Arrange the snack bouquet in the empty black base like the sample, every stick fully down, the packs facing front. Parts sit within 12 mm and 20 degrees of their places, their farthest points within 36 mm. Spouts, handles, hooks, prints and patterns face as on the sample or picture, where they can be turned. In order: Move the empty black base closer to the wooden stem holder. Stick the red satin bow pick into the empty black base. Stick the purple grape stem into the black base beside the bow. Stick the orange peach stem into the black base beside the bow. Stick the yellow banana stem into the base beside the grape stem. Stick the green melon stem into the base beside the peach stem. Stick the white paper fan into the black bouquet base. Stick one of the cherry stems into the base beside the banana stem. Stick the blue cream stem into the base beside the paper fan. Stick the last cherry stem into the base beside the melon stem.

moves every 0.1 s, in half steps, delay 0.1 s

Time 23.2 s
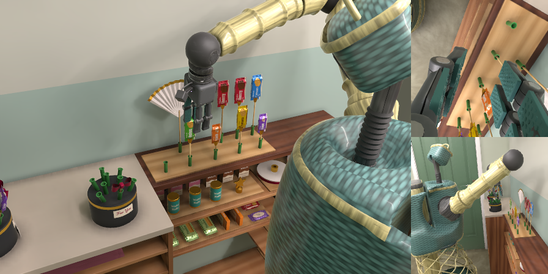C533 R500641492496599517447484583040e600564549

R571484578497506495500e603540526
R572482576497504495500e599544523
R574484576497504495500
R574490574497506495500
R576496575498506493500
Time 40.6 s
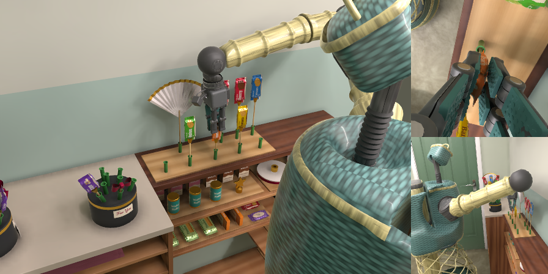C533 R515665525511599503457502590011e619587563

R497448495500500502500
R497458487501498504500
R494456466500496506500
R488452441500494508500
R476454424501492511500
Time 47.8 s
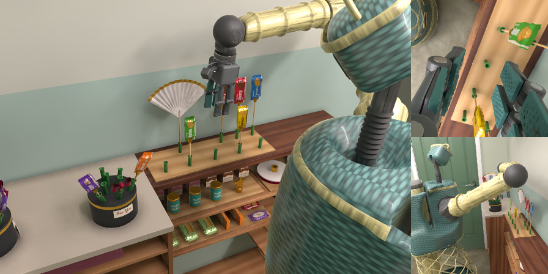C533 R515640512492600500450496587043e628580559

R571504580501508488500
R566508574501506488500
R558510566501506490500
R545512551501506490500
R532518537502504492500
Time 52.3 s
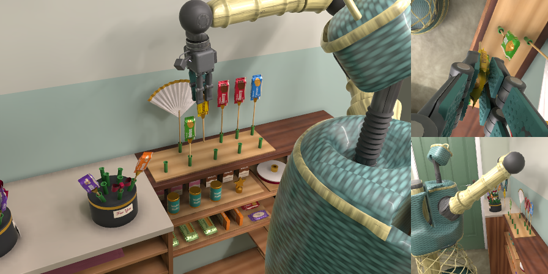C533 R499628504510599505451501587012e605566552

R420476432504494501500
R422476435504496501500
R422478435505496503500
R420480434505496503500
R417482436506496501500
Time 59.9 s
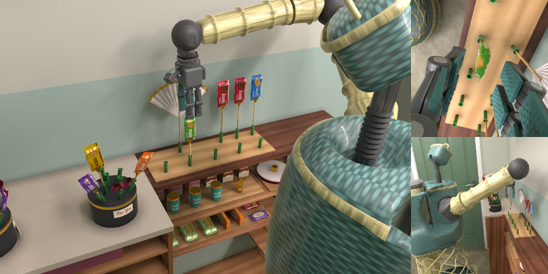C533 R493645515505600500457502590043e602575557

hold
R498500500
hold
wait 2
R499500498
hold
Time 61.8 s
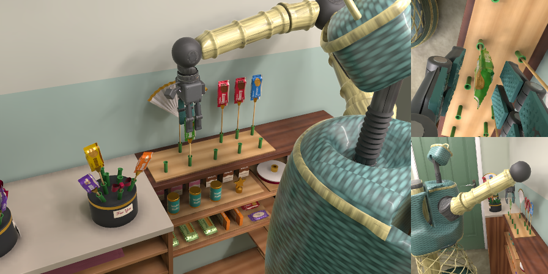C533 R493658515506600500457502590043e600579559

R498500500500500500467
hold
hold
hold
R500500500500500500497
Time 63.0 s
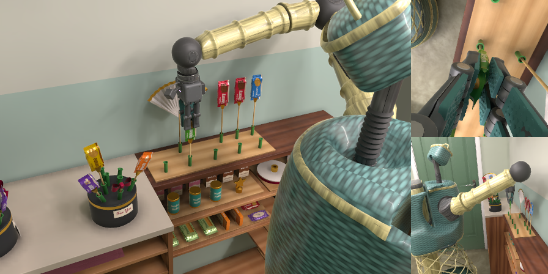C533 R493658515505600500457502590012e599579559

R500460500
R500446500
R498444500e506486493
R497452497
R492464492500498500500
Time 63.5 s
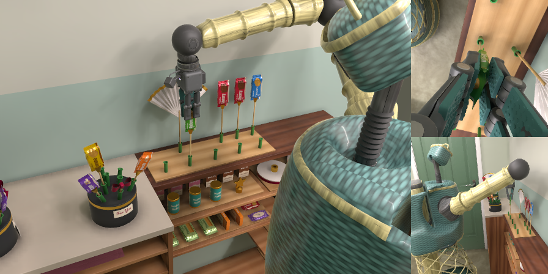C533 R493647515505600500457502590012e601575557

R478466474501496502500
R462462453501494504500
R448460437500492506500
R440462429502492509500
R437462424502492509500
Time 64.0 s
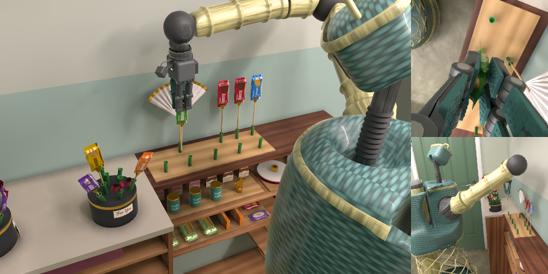C533 R485637506502600501453500588012e594569552

R437462424503492511500
R437462424503492513500
R437464422503492511500
R440470419502492509500e436480459
R443478415500492508500
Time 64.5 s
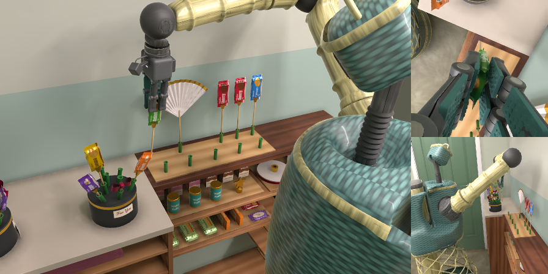C533 R468626486493600504447493584012e576560541

R452488420499492506500
R462496429498492501500
R471506443496492501500
R477516461496494501500
R486520480498496501500
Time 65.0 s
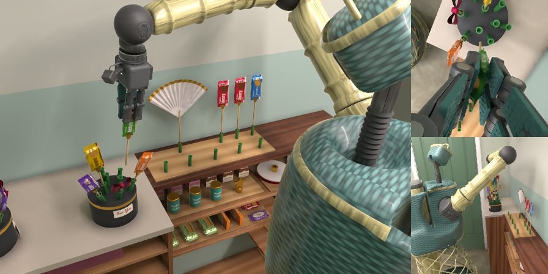C533 R455623465489599502441492580012e561557531

R494518492
R499510498
hold
hold
hold
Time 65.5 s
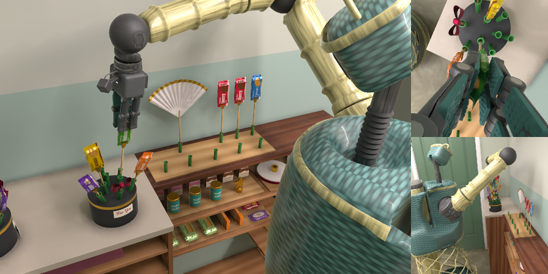C533 R453627462488599501439492579012e557559530

R500500500
R500506502
R498514501
R496520501
R496522501
R496526499
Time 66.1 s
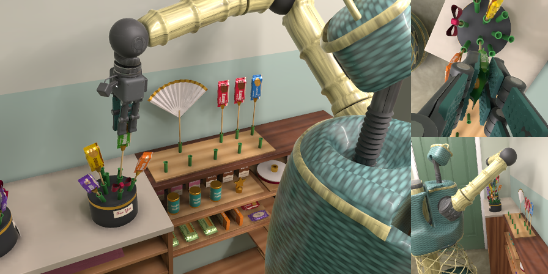C533 R452630463488599501439492579012e557560531

R494530499
R494530499
R496526499
R499520498
R499516498
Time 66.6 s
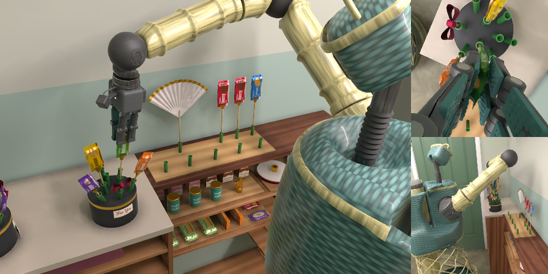C533 R451637463488599501439492579012e554563532

R498512500
hold
hold
R500500500
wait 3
R500500500500500500524
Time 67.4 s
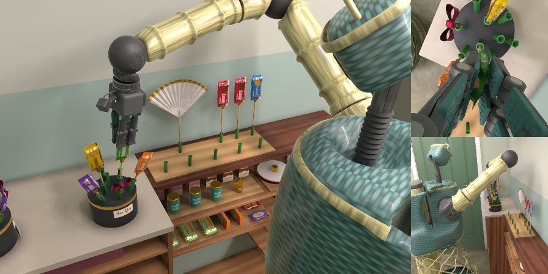C533 R451639463488599501439492579012e553563532

hold
hold
hold
R500492498
R502474499
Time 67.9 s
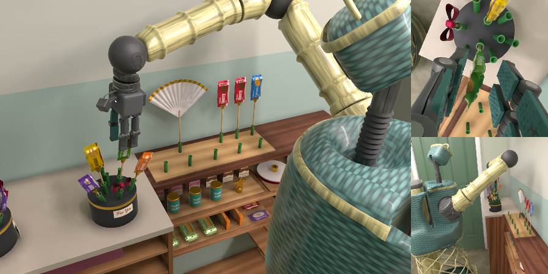C533 R451639463488599501439492579036e554563532

R506460500
R508452500
R509454504500500500540
R513462514500502500500
R521468530500504498500
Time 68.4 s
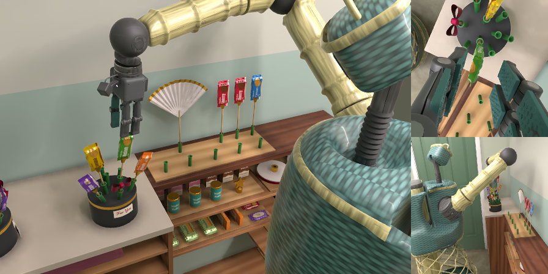C533 R453628463488599501440492579046e557560531

R534470554499506496500
R543470575499508496500
R548474588501508496500
R549480593501508496500
R544486594501508496500
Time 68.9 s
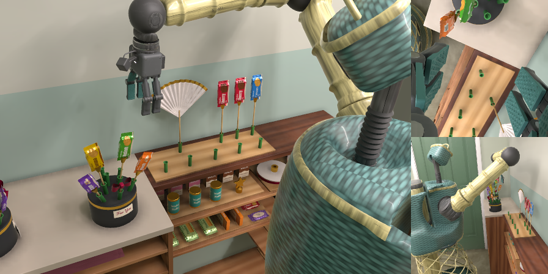C533 R464621482491600501445494583076e572559538

R543492600501508494500
R541494601501508494500
R541496599501508496500
R540498597501508496500
R540500597501508496500
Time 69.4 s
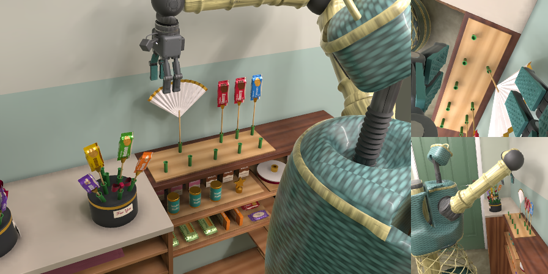C533 R476619509495600502451496587076e590564548

R535502591501508496500
R529506580501506496500e536524521
R522512561501504496500
R516518541501504496500
R507520520
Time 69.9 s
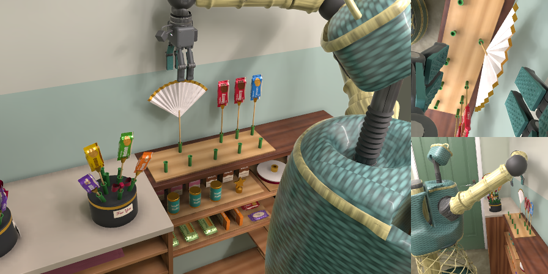C533 R484621531498600501456498590076e602570554

R500516506
R498508500
hold
hold
hold
R500500500
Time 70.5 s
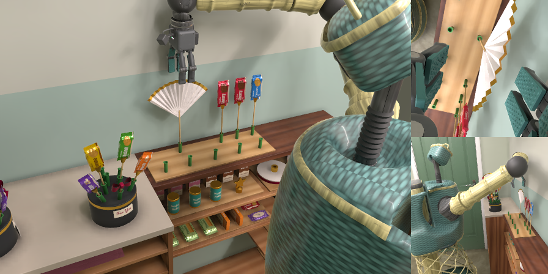C533 R485624532499600502456498590076e603572555

R500506500500502500500
R500522500
R500538500
R500544500
R498538500
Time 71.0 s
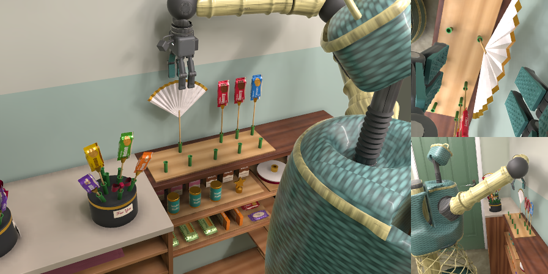C533 R485630533499600502457498590076e603573556

R498528500
R500520498
hold
hold
R498498500500500500460
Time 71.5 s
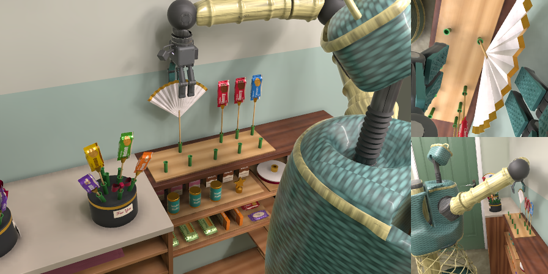C533 R485636533499600502457498590076e603576557

R498498500500500500460
R500500500500500500460
R500500498500500500460
R500500498500500500466
hold
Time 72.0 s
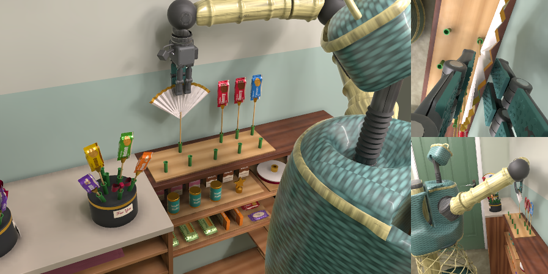C533 R485636533499600502457498590011e603576557

hold
hold
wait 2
R499478498
R500456498
R501444496
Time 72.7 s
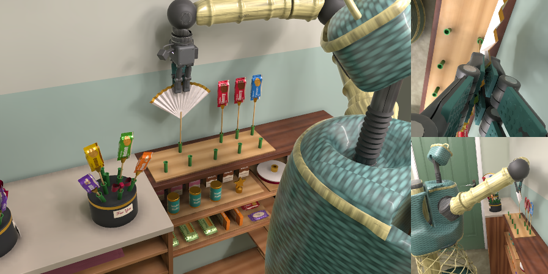C533 R485634533499600502457498590003e603575557

R501446496
R497454497
R490466491500498498500
R471468476499496498500e466490489
R451468459497494497500
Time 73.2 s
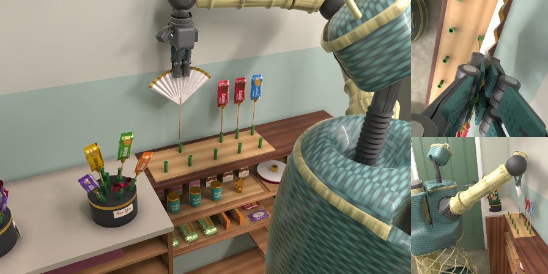C533 R485622532499600502457498590003e602570554

R434470444497494497500
R424470435495494497500
R422470433495492497500
R422474433494492499500
R420474432494492499500
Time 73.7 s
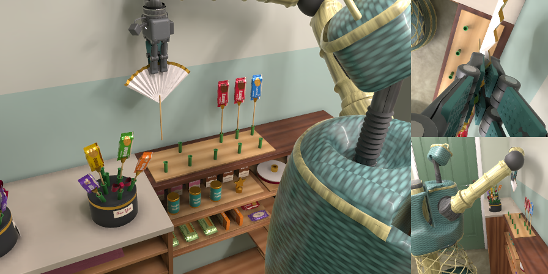C533 R466612517502600497451503587003e581564546

R421474430492492498500
R421478430492494498500
R421478430494494499500
R423478431494492499500
R423480431497492497500
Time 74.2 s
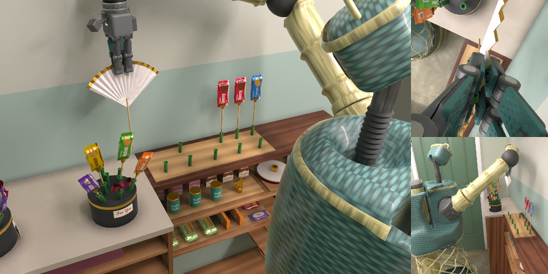C533 R444605498505599491446510583003e556562533

R429486437497494497500
R439494446496494499500
R455500458496496499500
R469506469496496499500
R484514482
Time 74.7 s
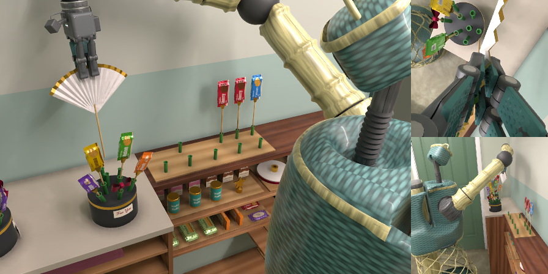C533 R426602482509599488441515579003e536564518

R496516493
R502510499
hold
hold
hold
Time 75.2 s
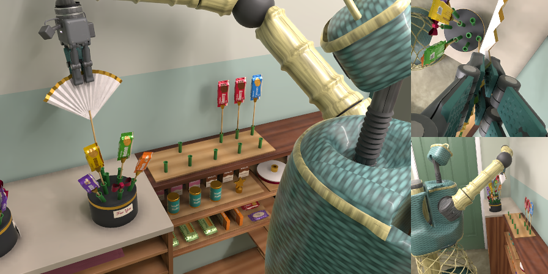C533 R424605480509599487440516578003e534566517

R502510499
R505518497
R505522495
R503522497
R503528497
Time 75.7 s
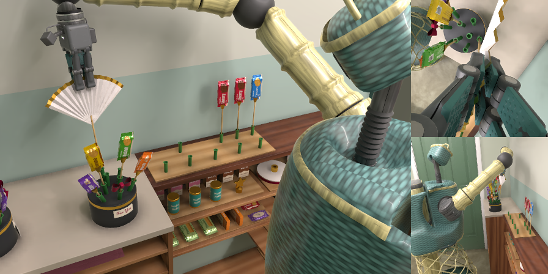C533 R425609479509599487440516578003e534567518

R503530497
R503528497
R503524497
R503520497
R502514499
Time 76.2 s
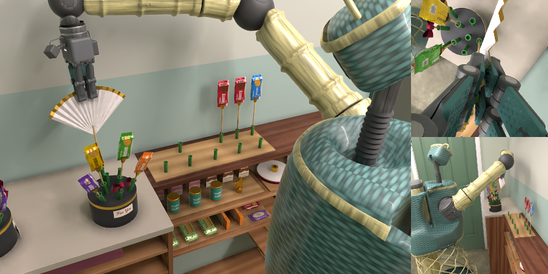C533 R426616478509599487440516578003e535569521

R500506498
hold
R500500498
hold
hold
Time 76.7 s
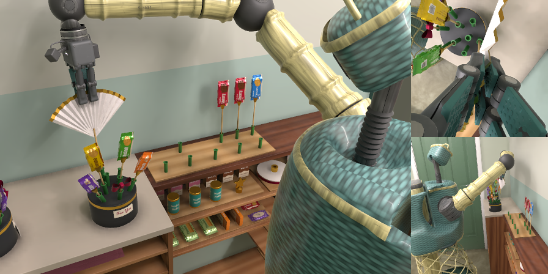C533 R426618478509599487440516578003e535570521

hold
R500500500500500498540
R500500500500500498540
R500500498500500500540
R500500498500500500538
R500498500
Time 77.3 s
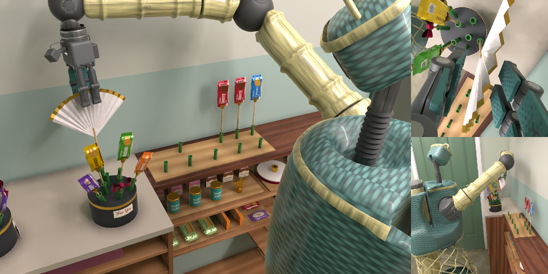C533 R426618478510599487440516578047e534570521

hold
R498490500
R497470503
R497456505
R497452505
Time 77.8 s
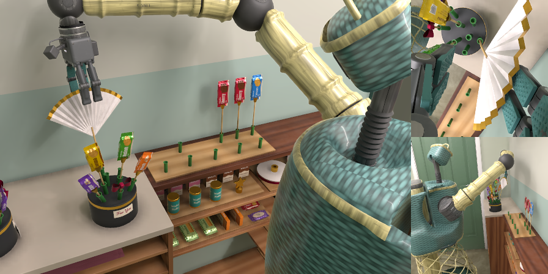C533 R425615478510599487440516578064e534569520

R500460508
R509472515
R529484526501502502500
R551490542503504503500
R571496555504504501482
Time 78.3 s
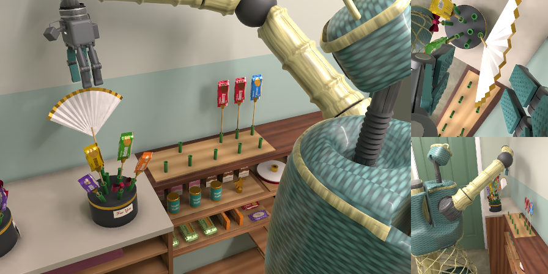C533 R428606482509599487441516579064e537566520

R579502561504504501500
R581506562504506501500
R585508563504506501500
R585512563502504500500
R585514565502504500500
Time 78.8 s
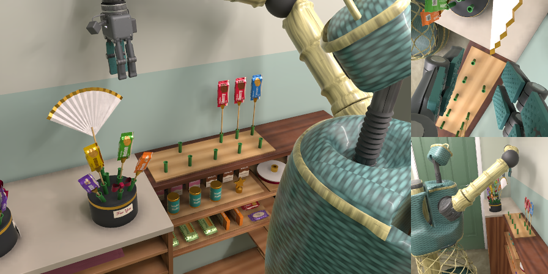C533 R447606497507599491444512582046e560563536

R583516562502506499500
R584518560502506499500
R584520560502506500500
R583520562504506501500
R583520562504504501500
